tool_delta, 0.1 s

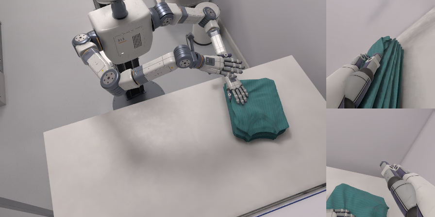R 214 949 689, 33 92 20, 94 -31 -14, 30, tips 55 104 74, 27 144 97, 5 154 102, -18 145 97, -40 123 85. L 359 1325 750, 17 86 -47, -27 50 82, 29, tips 55 -104 75, 28 -144 94, 5 -152 104, -17 -143 99, -40 -122 85. Base. Camera 1333, -3 89 46, 100 4 0

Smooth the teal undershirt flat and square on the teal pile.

R499501501500500500499t500500500i500499501m500499501r500500500l500500500 L500505506496501500496t500500500i499502501m500506506r499503503l500500500 B500500500
